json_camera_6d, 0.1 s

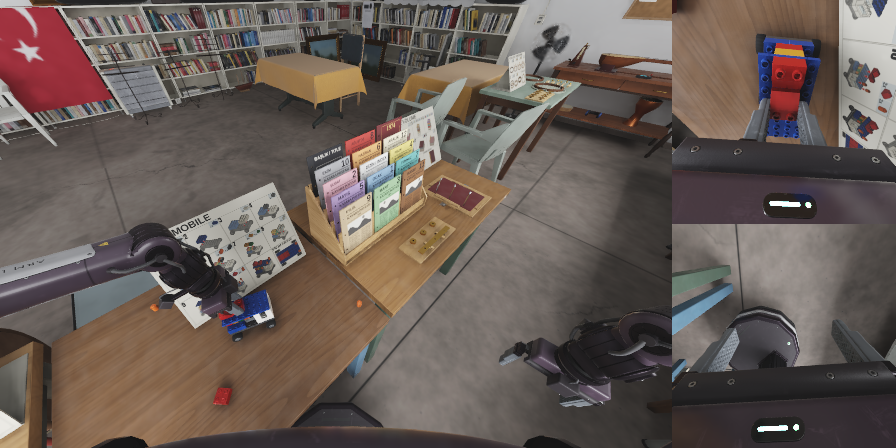R 450 352 510, 0 70 71, 77 45 -44, 110. L -270 221 614, 19 63 75, -38 -66 65, 30. Base. Head 0 46. Camera 716, 0 -70 -72
{"right": {"position": [0.450, 0.352, 0.510], "rotation": [0.633, -0.551, 0.543, 0.774, 0.454, -0.441], "gripper": 0.110}, "left": {"position": [-0.270, 0.221, 0.614], "rotation": [-0.906, 0.409, -0.110, -0.377, -0.661, 0.649], "gripper": 0.030}, "base": [0.000, 0.000, 0.000], "head": [-0.001, 0.798]}

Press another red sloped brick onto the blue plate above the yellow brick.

{"right": {"position": [0.450, 0.352, 0.511], "rotation": [0.633, -0.551, 0.543, 0.774, 0.453, -0.442], "gripper": 0.110}, "left": {"position": [-0.270, 0.220, 0.614], "rotation": [-0.906, 0.409, -0.110, -0.378, -0.661, 0.649], "gripper": 0.000}, "base": [0.000, 0.000, 0.000], "head": [0.001, 0.800]}
